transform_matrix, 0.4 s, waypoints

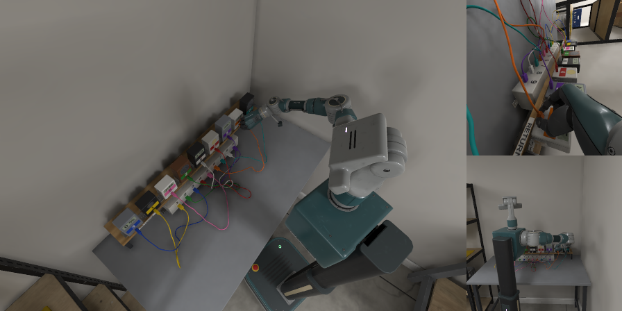R 684 -190 123, 68 19 -71, -27 96 0, 2, tips 16 34 124, 19 56 126, 7 45 63, -10 42 56, -22 41 51. Base. Camera 30 368 1119, 44 -33 -83, -60 -80 0
matrix: -0.686 -0.270 0.676 0.684 -0.190 0.963 0.193 -0.190 -0.703 0.004 -0.711 0.123; gripper: 0.002; thumb: 0.016 0.034 0.124; index: 0.019 0.056 0.126; middle: 0.007 0.045 0.063; ring: -0.010 0.042 0.056; little: -0.022 0.041 0.051
base: 0.000 0.000 0.000

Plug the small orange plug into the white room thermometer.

matrix: -0.685 -0.271 0.676 0.688 -0.191 0.963 0.192 -0.190 -0.703 0.002 -0.711 0.123; gripper: 0.000; thumb: 0.021 0.064 0.110; index: 0.023 0.026 0.110; ring: -0.010 0.043 0.056; little: -0.022 0.042 0.051
